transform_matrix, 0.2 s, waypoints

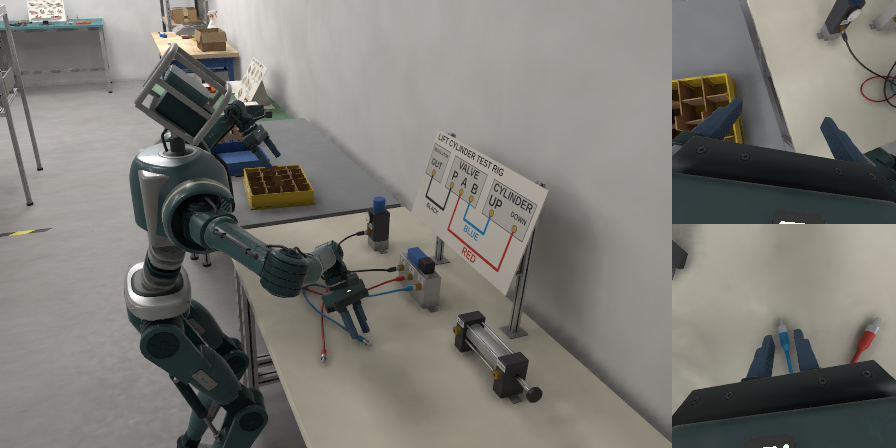R 392 -403 29, 22 -53 -82, -92 -38 0, 28. L 370 359 233, 52 -28 -80, -48 -88 -1, 110. Base. Camera -82 -1496 907, 31 84 -44, 94 -34 1
right matrix: 0.316 -0.923 0.218 0.392 -0.754 -0.384 -0.533 -0.403 0.575 0.004 -0.818 0.029; gripper: 0.028
left matrix: 0.703 -0.482 0.522 0.370 -0.392 -0.876 -0.282 0.359 0.593 -0.006 -0.805 0.233; gripper: 0.110
base: 0.000 0.000 0.000

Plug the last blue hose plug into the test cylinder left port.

right matrix: 0.316 -0.922 0.221 0.393 -0.754 -0.386 -0.532 -0.406 0.576 0.001 -0.818 0.016
